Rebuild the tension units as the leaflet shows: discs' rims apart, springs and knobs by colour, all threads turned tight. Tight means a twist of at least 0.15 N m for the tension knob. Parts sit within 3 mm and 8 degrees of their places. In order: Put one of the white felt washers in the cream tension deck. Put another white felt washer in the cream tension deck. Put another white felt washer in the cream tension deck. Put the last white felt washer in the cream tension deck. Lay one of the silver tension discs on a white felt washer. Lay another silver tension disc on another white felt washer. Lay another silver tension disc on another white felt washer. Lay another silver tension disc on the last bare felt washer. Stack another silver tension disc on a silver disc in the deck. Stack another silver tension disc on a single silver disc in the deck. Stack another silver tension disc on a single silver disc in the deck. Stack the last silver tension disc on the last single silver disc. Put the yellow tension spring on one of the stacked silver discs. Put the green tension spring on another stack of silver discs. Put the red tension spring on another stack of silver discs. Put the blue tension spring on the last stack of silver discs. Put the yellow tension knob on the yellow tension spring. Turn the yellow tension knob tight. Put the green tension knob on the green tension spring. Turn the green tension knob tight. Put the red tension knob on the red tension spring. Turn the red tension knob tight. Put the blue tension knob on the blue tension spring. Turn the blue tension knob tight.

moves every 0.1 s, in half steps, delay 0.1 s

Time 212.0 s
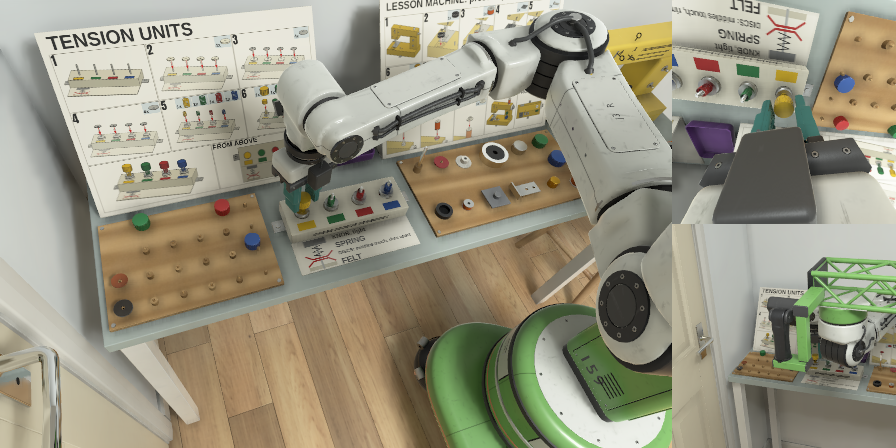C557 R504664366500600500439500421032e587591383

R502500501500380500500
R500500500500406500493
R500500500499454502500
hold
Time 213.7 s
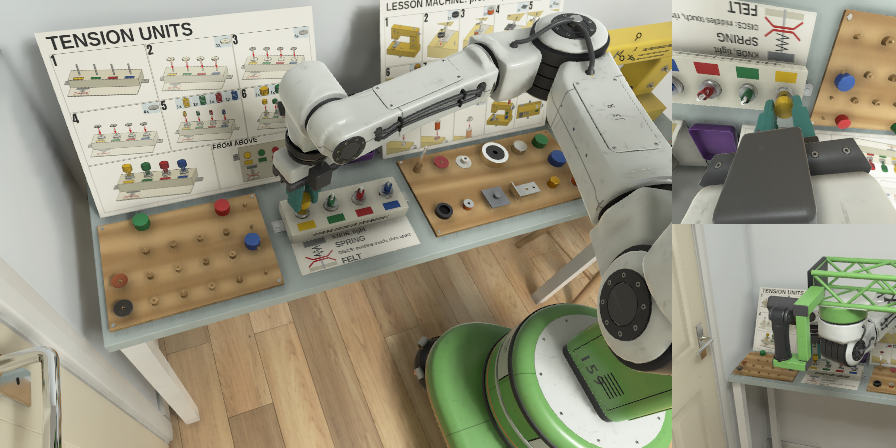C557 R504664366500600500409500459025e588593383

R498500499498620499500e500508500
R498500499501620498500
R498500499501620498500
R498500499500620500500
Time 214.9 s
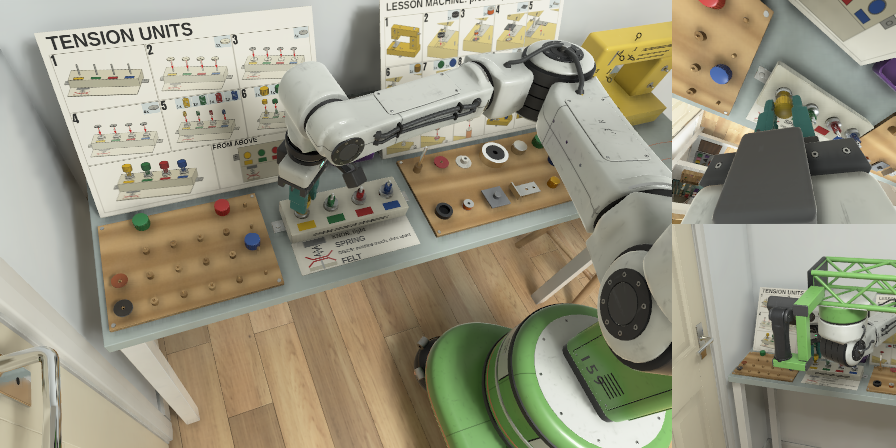C557 R504664366501600500563500577025e589603382

R496500502500620500500e502522497
R496500502502620501500
R496500502502620501500e501522496
R498498503502622501500
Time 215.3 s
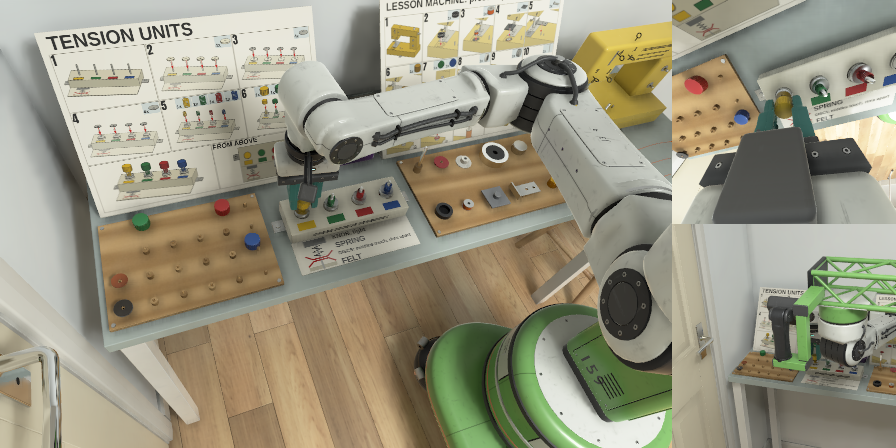C557 R504664366500600500600500499025e589608381

R498498503500594500500e498516496
R499498502500546500500
hold
hold
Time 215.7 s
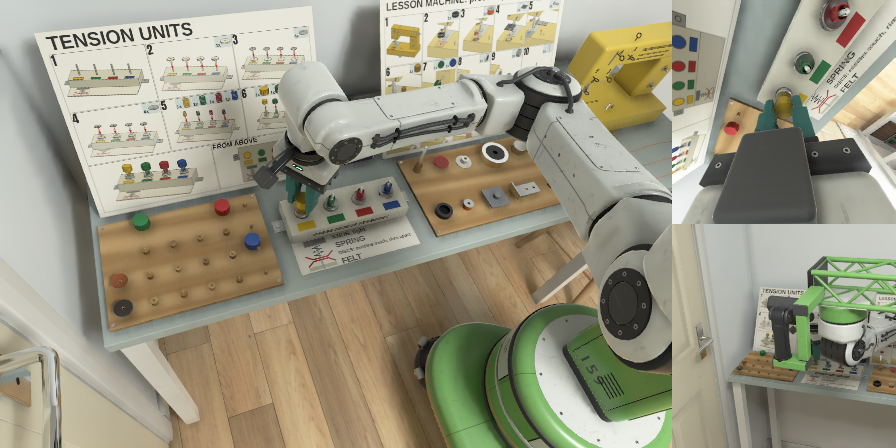C557 R504664366500600500585500448025e589611380

hold
R499498502500500500510
R499498502500500500507
hold
R499500502
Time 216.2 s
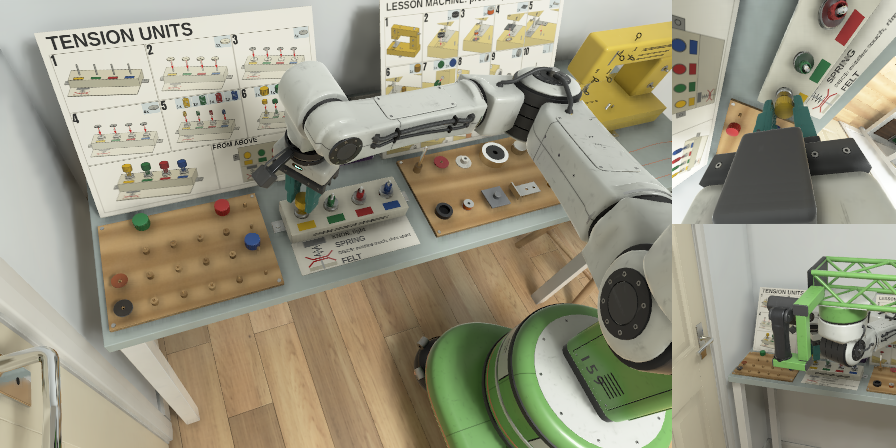C557 R504664366500600500585500447035e589611381

R500500500500472500500
R500500500500424500500e502484504
R500500500500392500500
R500500500500382500500e501474506
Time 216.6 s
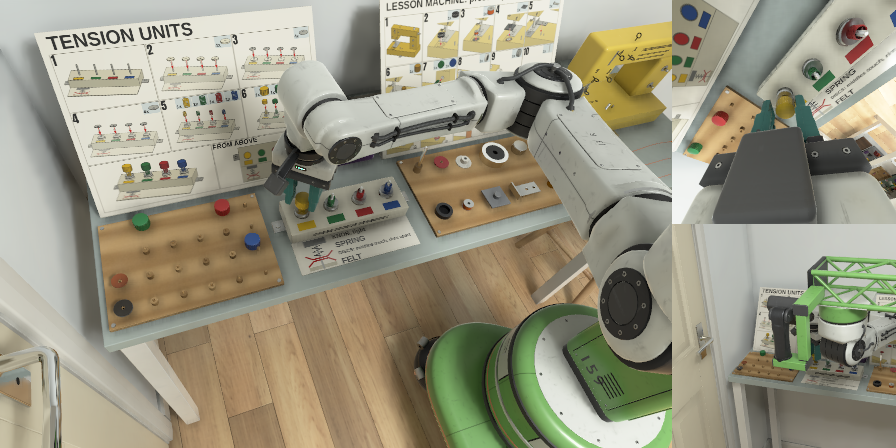C557 R504664366500600500600500492032e588608381

R500498500500380500500
R502498501500380500500e504476505
R500500500499380502500
R500500500499380502500e501480503
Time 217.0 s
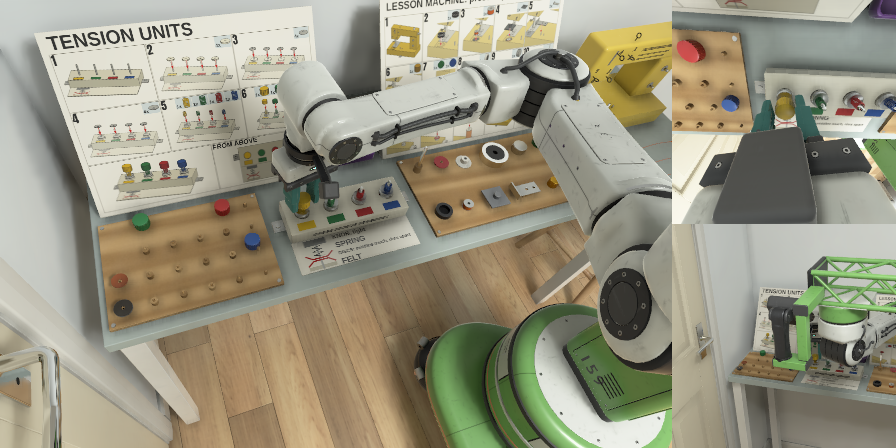C557 R504664366500600500569500573032e589603382

R500500500500380500500
R502498501500380500500e498474503
R501500498500380500500
R500498500502380501500
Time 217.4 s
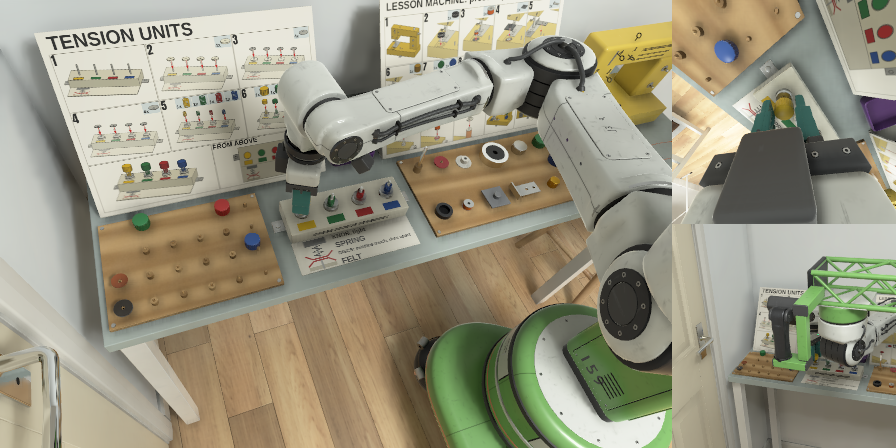C557 R504664366500600500486500599032e588599383

R500500500500380500500e499482502
R500500500500380500500
R500498500500380500500
R501498498500380500500e497484501
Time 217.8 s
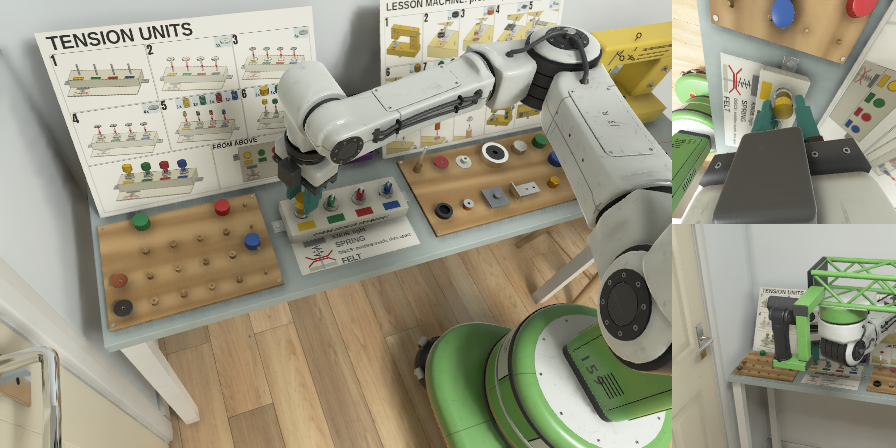C557 R504664366500600500414500551032e588596383

R500500500500380500500
R500500500500380500500e497484501
R500500500499380502500
R500498500499380502500e497484501
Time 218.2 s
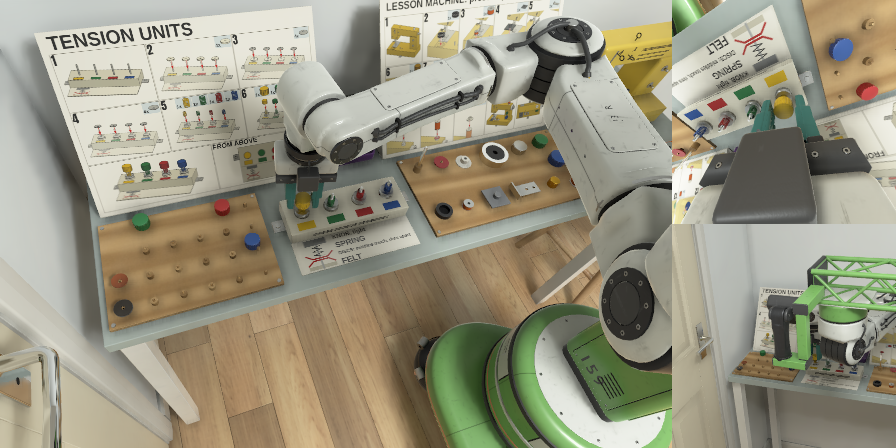C557 R504664366500600500406500465032e587592383

R500500500500380500500
R500498500500380500500
R500498500500380500500e499484502
R500500500499380502500
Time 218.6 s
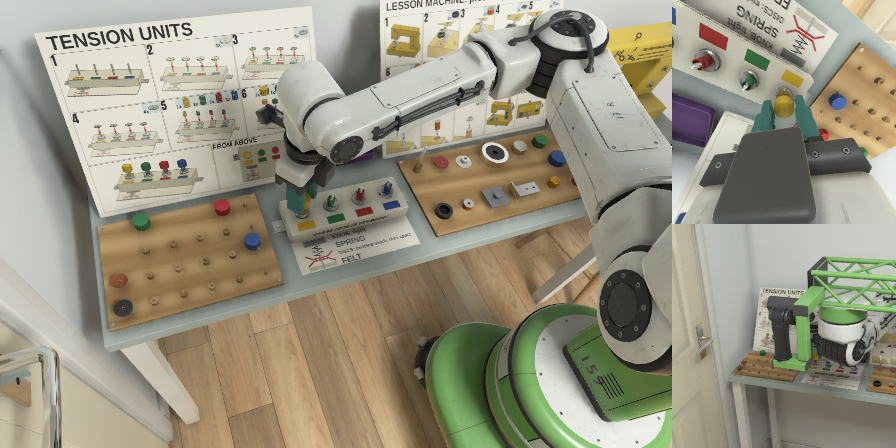C557 R504664366500600500469500405032e587589383

R500500500499406502493
R500500500500454500500
hold
hold
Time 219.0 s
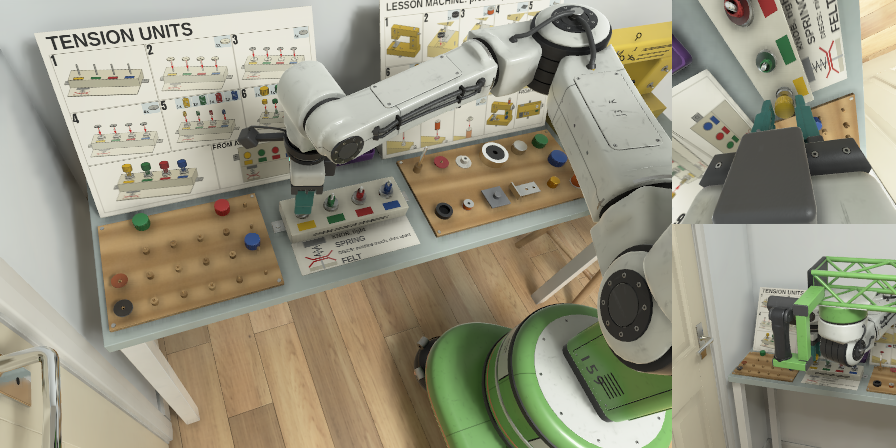C557 R504664366500600500511500401027e587589383

R502498501500500500493
hold
R502498501500500500493
R502498501500502500504
R502498501500528500500
